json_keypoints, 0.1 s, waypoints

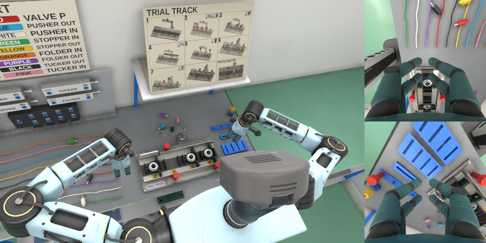R 420 -295 107, 6 5 -100, -70 72 0, 14, tips 19 -15 131, 19 15 131, -19 15 131, -19 -15 131. L 375 231 149, 0 0 -100, 100 -1 0, 11, tips 19 14 131, 19 -14 131, -19 -14 131, -19 14 131. Base. Camera -2 256 1107, 46 -29 -84, -30 -94 15
{"right": {"points": [413.2, -301.0, 226.3, 432.0, -307.4, 106.7, 408.0, -282.6, 106.6], "thumb": [18.5, -15.5, 130.8], "index": [18.6, 15.2, 131.2], "middle": [-18.6, 15.3, 130.8], "ring": [-18.6, -14.9, 131.1]}, "left": {"points": [374.5, 230.9, 268.8, 390.3, 230.4, 148.9, 359.1, 230.8, 148.8], "thumb": [18.6, 13.6, 130.7], "index": [18.6, -13.8, 130.7], "middle": [-18.6, -13.7, 130.9], "ring": [-18.6, 14.0, 130.5]}, "base": [0.0, 0.0, 0.000]}

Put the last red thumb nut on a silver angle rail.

{"right": {"points": [471.1, -359.1, 209.5, 489.3, -374.0, 90.5, 479.3, -341.0, 89.9], "thumb": [18.2, -14.7, 131.2], "middle": [-18.6, 14.8, 131.1], "ring": [-18.6, -15.0, 131.3]}, "left": {"points": [374.6, 231.0, 268.8, 390.3, 230.6, 148.8, 359.1, 231.0, 148.8], "thumb": [18.6, 13.8, 130.8], "index": [18.6, -13.5, 130.6], "middle": [-18.6, -13.0, 130.8], "ring": [-18.6, 14.1, 130.5]}, "base": [0.0, 0.1, 0.000]}
